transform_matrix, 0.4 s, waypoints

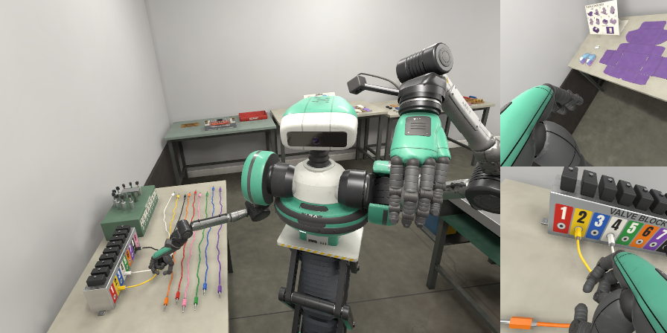R 221 -596 893, 33 9 -94, 21 -98 -2, 7, tips 18 31 106, 18 63 108, 7 43 74, -10 40 66, -22 39 60. L 406 223 1500, 0 0 -100, -100 0 0, 96, tips 15 12 123, 21 -106 124, 4 -106 125, -13 -107 122, -28 -104 102. Base. Camera 887 200 1766, -81 -42 -40, -42 90 -9
right matrix: 0.918 0.212 0.335 0.221 0.191 -0.977 0.093 -0.596 0.347 -0.022 -0.938 0.893; gripper: 0.007; thumb: 0.018 0.031 0.106; index: 0.018 0.063 0.108; middle: 0.007 0.043 0.074; ring: -0.010 0.040 0.066; little: -0.022 0.039 0.060
left matrix: 0.001 -1.000 -0.003 0.406 -1.000 -0.001 0.000 0.223 0.000 0.003 -1.000 1.500; gripper: 0.096; thumb: 0.015 0.012 0.123; index: 0.021 -0.106 0.124; middle: 0.004 -0.106 0.125; ring: -0.013 -0.107 0.122; little: -0.028 -0.104 0.102
base: 0.000 0.000 0.000

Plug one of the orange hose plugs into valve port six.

right matrix: 0.823 0.484 0.298 0.259 0.453 -0.875 0.170 -0.549 0.343 -0.004 -0.939 0.846; gripper: 0.008; middle: 0.007 0.043 0.075; little: -0.021 0.039 0.059
